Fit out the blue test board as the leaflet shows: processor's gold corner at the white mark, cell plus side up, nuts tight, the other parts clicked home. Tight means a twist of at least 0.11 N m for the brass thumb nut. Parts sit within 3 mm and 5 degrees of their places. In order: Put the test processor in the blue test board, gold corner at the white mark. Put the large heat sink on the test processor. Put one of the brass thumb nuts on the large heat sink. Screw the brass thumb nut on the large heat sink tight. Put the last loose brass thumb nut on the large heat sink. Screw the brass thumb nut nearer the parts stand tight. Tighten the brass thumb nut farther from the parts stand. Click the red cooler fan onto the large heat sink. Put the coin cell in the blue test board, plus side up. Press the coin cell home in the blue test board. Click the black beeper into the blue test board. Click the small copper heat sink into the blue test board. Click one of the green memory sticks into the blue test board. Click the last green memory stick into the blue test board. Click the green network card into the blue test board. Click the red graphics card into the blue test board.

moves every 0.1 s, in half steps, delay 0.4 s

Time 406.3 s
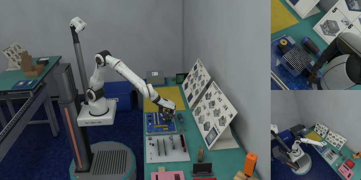C527 R535747615500600499597500526003t522549677i523583678m509564599r486559588l469558579e430642660

Rt486508500i512493500
Rt494509500i505492500
Rt503510500i499492499
Rt508511499i495490498
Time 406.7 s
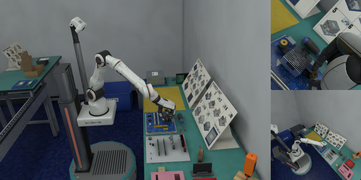C527 R535747616500600499597500526009t518545676i527587677m509564599r486559588l469558579e430642660

Rt510506499i495493498
hold
Rt510505499i497494497
Rt510506498i496494497
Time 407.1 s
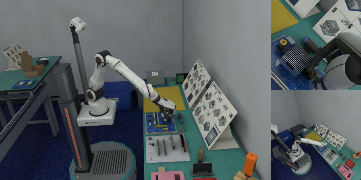C527 R535747616500600499597500526000t507555677i536577677m509564599r486559588l469558579e430642660

Rt511507498i495494497
Rt512507497i495493496
Rt512508497i495492496
Rt512510497i496491497
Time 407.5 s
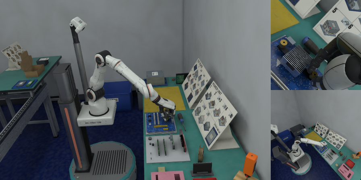C527 R535747616500600499597500526000t510554677i533577678m509564599r486559588l469558579e430642660

Rt511511497
Rt507500500i498500500
Rt504498500i499502500
Rt502495499i499504499
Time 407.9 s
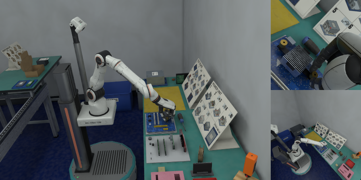C527 R535748616500600499597500526001t515551676i527581678m509564599r486559588l469558579e430642660

Rt499497499i501503499
Rt492499500i506501500
Rt486504500i512497500
Rt485507500i513493500
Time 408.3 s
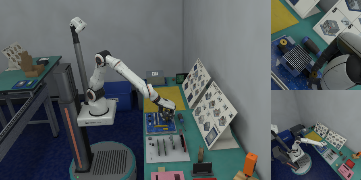C527 R535747616500600499597500526005t522548677i523584678m509564599r486559588l469558579e430642660

Rt491508500i508493500
Rt500509500i501493499
Rt507510499i496491498
Rt509510498i495490497
